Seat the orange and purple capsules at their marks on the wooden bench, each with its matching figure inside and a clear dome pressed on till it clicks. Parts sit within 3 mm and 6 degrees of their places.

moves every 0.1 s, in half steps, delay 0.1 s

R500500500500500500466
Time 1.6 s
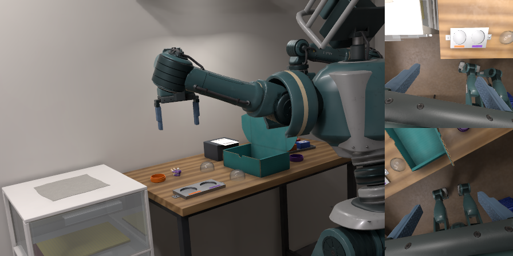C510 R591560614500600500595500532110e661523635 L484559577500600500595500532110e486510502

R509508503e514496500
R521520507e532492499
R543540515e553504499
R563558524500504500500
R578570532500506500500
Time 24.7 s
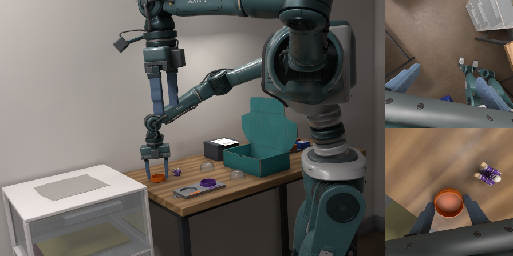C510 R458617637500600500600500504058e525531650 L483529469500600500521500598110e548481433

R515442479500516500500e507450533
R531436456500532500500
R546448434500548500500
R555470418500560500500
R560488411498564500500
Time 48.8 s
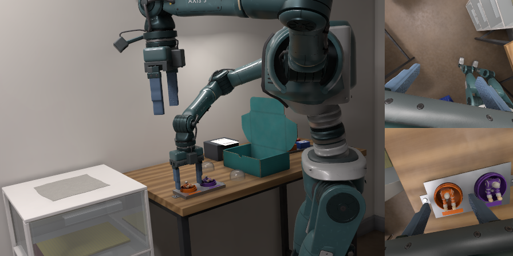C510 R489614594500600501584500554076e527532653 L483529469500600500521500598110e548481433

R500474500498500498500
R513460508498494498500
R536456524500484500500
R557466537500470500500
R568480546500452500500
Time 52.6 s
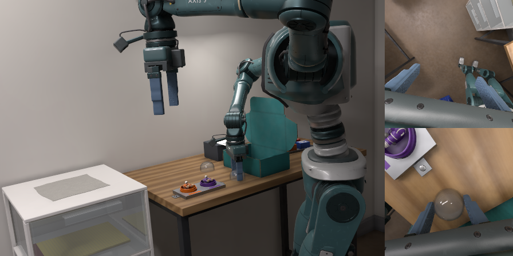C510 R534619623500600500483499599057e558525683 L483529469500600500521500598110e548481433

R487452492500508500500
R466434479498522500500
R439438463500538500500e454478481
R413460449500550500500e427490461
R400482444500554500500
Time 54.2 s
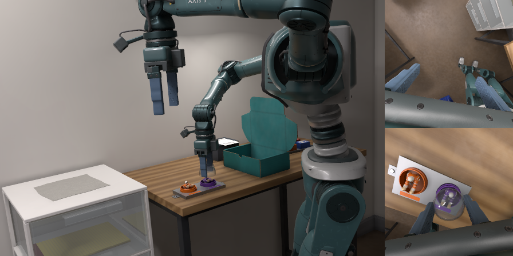C510 R506609607500600500535500594058e538526669 L483529469500600500521500598110e548481433

R500522500
R502518500
R500514500
R498510500
hold
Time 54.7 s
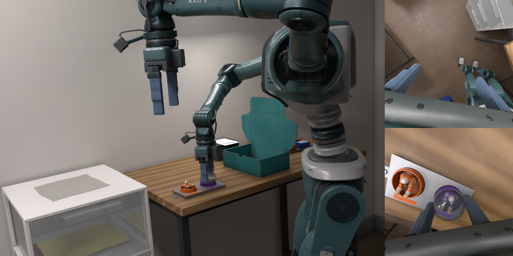C510 R505614607500600500534500594058e537528668 L483529469500600500521500598110e548481433

hold
hold
R500500500500500500500
hold
hold
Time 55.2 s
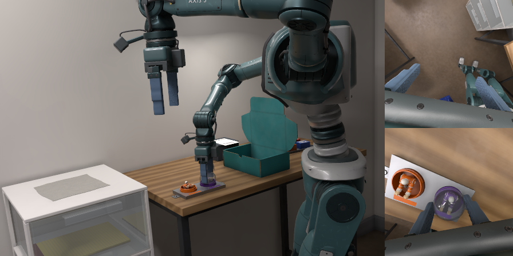C510 R505614607499600500534500594058e537528668 L483529469500600500521500598110e548481433

hold
hold
R500500500500500500511
hold
hold
hold
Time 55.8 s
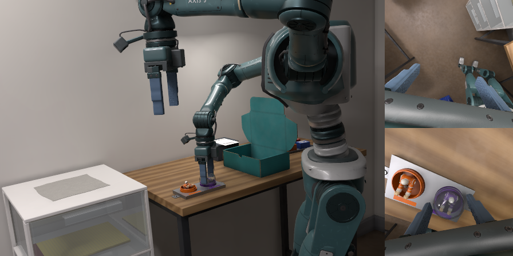C510 R505614607499600500534500594069e537528668 L483529469500600500521500598110e548481433

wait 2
R500486500500500498500
R502470500
R500462500
R500466500
R498478500
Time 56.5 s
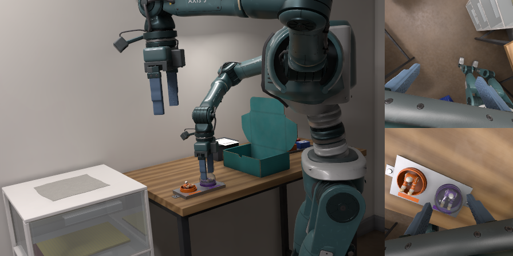C510 R506608607500600500534500594069e538525669 L483529469500600500521500598110e548481433

hold
hold
hold
R500500500500500498460
R500500500500500498460
R500500500500500500460
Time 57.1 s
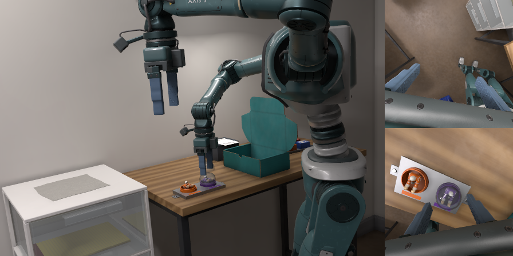C510 R505606607501600500534500594057e538524669 L483529469500600500521500598110e548481433

R500500500500500500460
R500500500500500500466
R500500500
hold
hold
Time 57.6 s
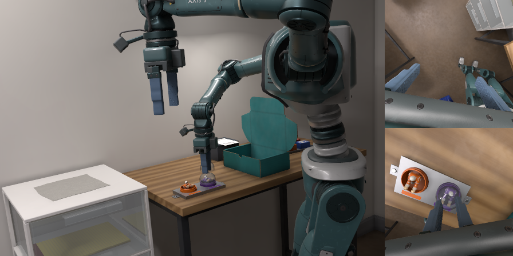C510 R505606607501600500534500594016e538524669 L483529469500600500521500598110e548481433

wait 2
R500502500
R500506498
R500512498
R500516500
R500518502
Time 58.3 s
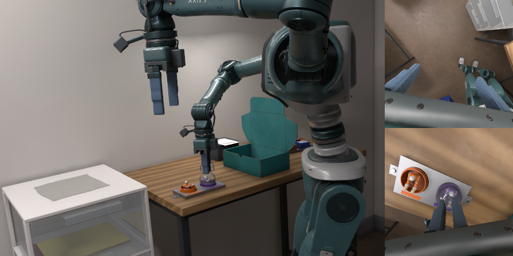C510 R505608606501600500534500594014e537525669 L483528469500600500521500598110e548481433

R500524502
R500528502
R500530502
R500532502
hold
R500522502
R500506502
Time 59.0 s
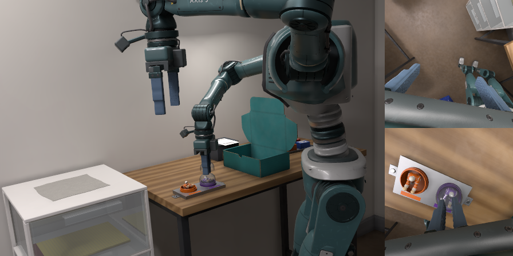C510 R505608606500600500534500594014e537525668 L484529469500600500521500598110e548481433

R500496502500500500500
hold
hold
hold
hold
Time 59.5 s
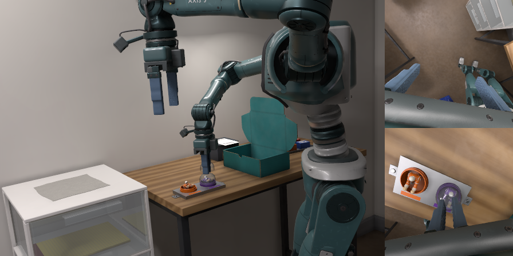C510 R505608606500600500534500594014e537525669 L483528469500600500521500598110e548481433

R501482506500500500540
R501466518500500500540
R501466553500502500540
R503476591500506500540
R504488613500508500540
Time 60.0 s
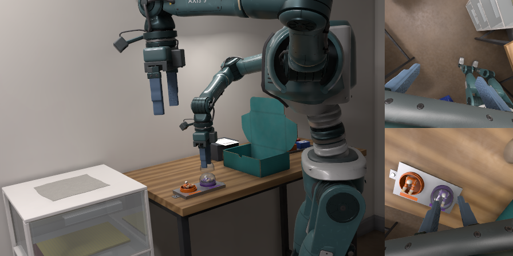C510 R506601620500600500537500593049e545520676 L483529469500600500521500598110e548481433

R506496623500510500532
R504500625500510500500e576478544
R506500625500510500500
R505506617500510500500
R505516607502508500500
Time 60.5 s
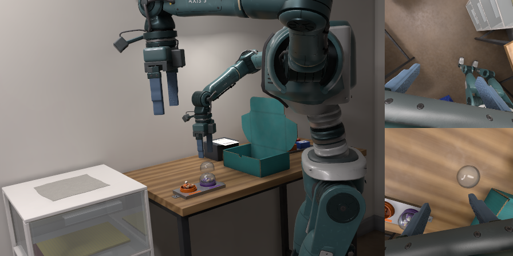C510 R506601649500600500544500590076e564516687 L483528469500600500521500598110e548481433

R503530570
R501536530500502500500
R499526506
hold
hold
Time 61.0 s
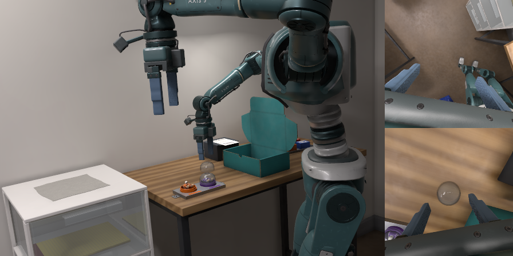C510 R507607659500600500546500589076e567518688 L483528469500600500521500598110e548481433

hold
hold
hold
R500500498
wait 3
R498516500502500500500
R498532502
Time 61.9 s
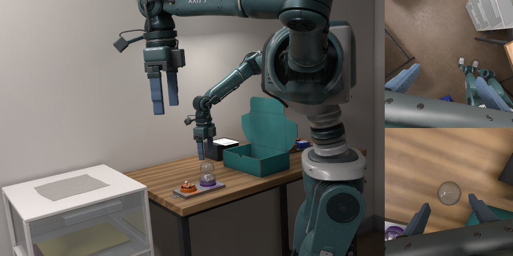C510 R506609658500600500546500589076e567518688 L483528469500600500521500598110e548481433

R500548502
R500552502
R500544500
R500532500
R500516500
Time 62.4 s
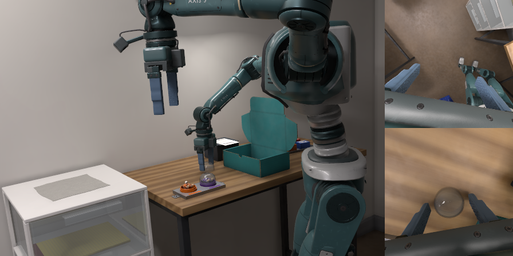C510 R506620658500600500546500589076e563523686 L483529469500600500521500598110e548481433

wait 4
R500500502
hold
hold
hold
R500500500500500500478
hold
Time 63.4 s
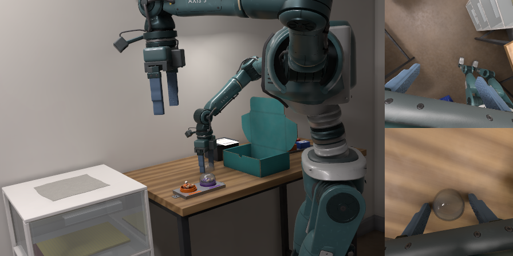C510 R506620659500600501546500589073e563523686 L483529469500600500521500598110e548481433

hold
hold
hold
hold
R500490500500500500496
R500474500
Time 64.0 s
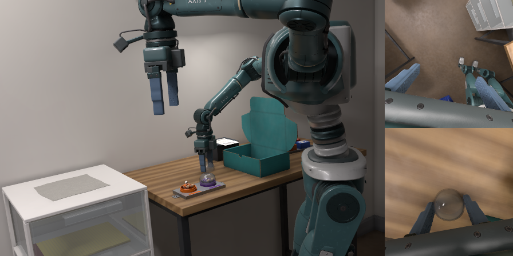C510 R506619659500600501546499589057e563523686 L483529469500600500521500598110e548481433

R496456487
R490438465498498500500
R482438438498496500500e477476494
R472456413500494500500
R462476395500494500500
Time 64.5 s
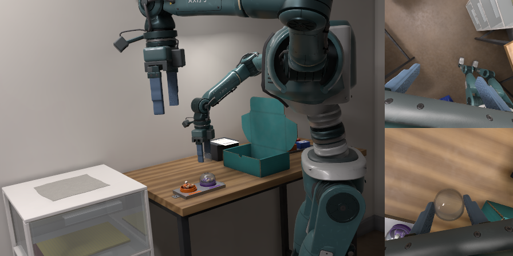C510 R503606647500600500544500590057e560518685 L483528469500600500521500598110e548481433

R458492389500494498500
R458498393500492500500
R458500391500492500500
R460500391498494500500e425510437
R462500391498494500500
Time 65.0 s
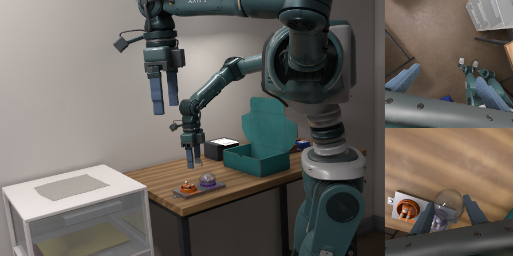C510 R493605618501600500538500592057e539522670 L483529469500600500521500598110e548481433

R468500394500492502500
R479500396
R487506419500496500500
R493518455
R497522484
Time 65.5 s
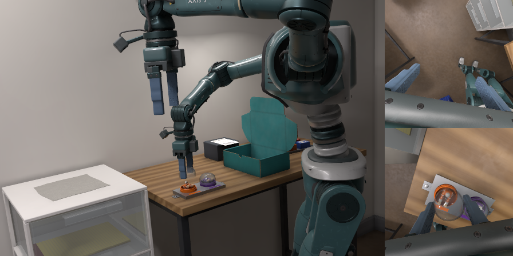C510 R487607596500600501534499594057e526525655 L483529469500600500521500598110e548481433

hold
hold
hold
R500512500
R502524500500500502500
R502526500
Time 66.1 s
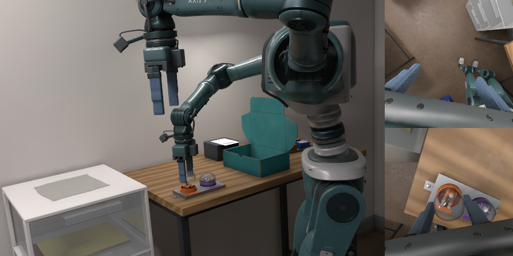C510 R488611595500600500534500594058e526528654 L483529469500600500521500598110e548481433

R502520500
R500516500
R500512500500500500504
R500508500
hold
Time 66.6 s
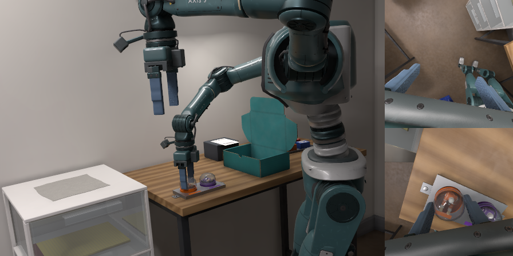C510 R488614595499600500534500594058e526529653 L483528469500600500521500598110e548481433

hold
hold
hold
R500500500500500500500
hold
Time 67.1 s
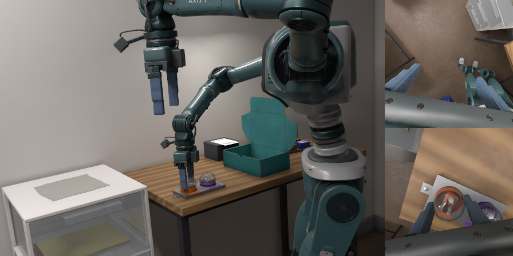C510 R488614595499600500534500594058e527529653 L483529469500600500521500598110e548481433

hold
hold
R500500500500500500511
hold
hold
hold
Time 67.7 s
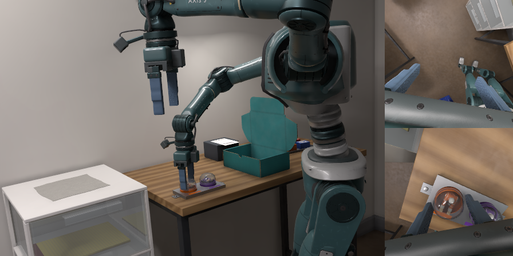C510 R488614595499600500534500594069e526529653 L483529469500600500521500598110e548481433

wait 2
R500486500500500498500
R502472500
R500464500502500498500
R500466500
R500478498
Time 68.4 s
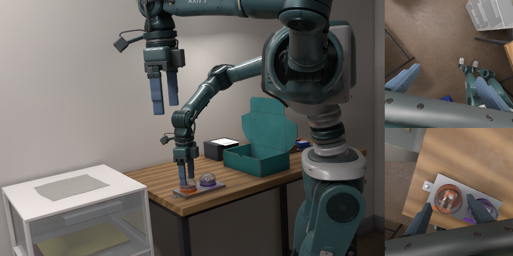C510 R488609595500600500534499594069e526526654 L483529469500600500521500598110e548481433

hold
hold
hold
R500500500500500500460
R500500500500500500460
R500500500500500500460
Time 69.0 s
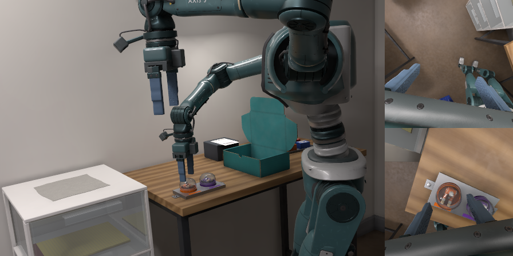C510 R488607595501600501534499594058e526526654 L483529469500600500521500598110e548481433

R500500500500500500460
R500500500500500500465
hold
hold
hold
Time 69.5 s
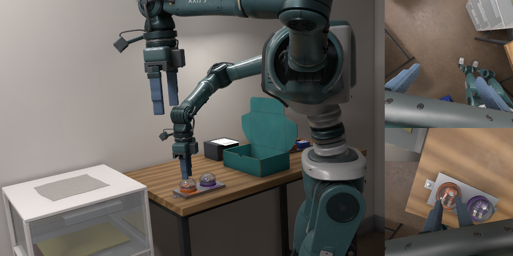C510 R488607595501600501534499594017e526526654 L483529469500600500521500598110e548481433

hold
hold
R500502500
R500506500498500500500
R500510500
R498514502
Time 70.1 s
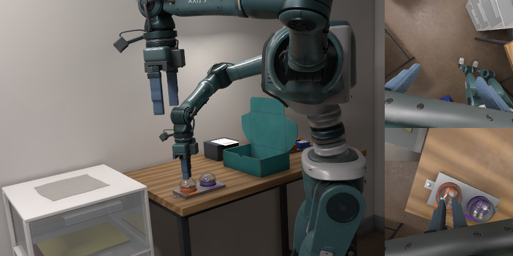C510 R488608595500600500534500594014e526526654 L483529469500600500521500598110e548481433

R500520502
R500526502
R500530502500500500500
R500530502
R500532502
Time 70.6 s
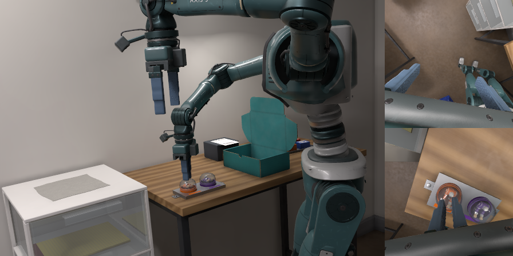C510 R488608595500600500534500594014e526527654 L484528469500600500521500598110e548481433

hold
R500522502
R500506502
R500498502
hold
R498498500
R500498500
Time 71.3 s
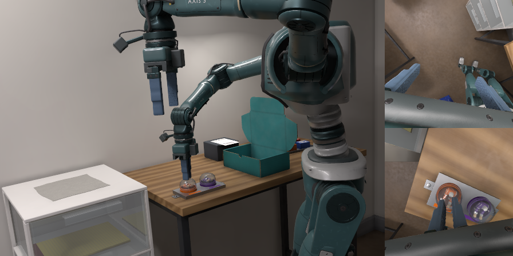C510 R488608595500600500534500594014e526526654 L483528469500600500521500598110e548481433

hold
R500490500500500500540
R500476500500500500540
R501452496500500502540
R506430489500500500540
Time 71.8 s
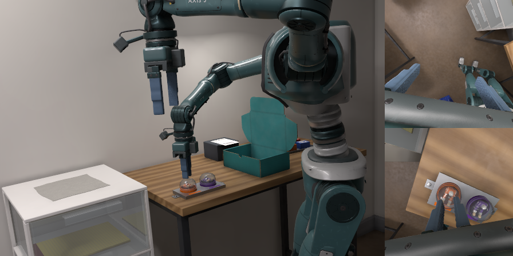C510 R488604595500600500534500594029e527524656 L483528469500600500521500598110e548481433

R514422475502500500540
R526428459502500500538
R529446455500500500500
R524464462
R516480475
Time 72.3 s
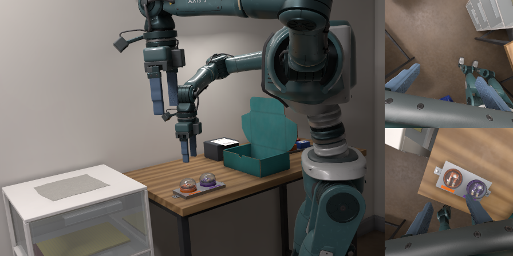C510 R493586586499600500534500594078e524516654 L483529469500600500521500598110e548481433

hold
R502500498
hold
hold
R500500500
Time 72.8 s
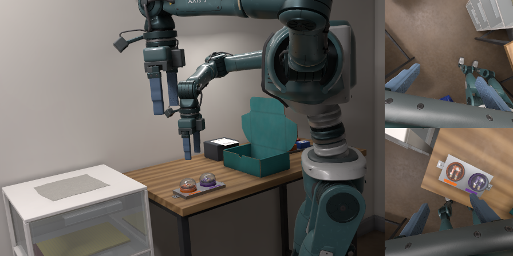C510 R494585585499600500534500594080e524515653 L483529469500600500521500598110e548481433

hold
hold
hold
hold
hold
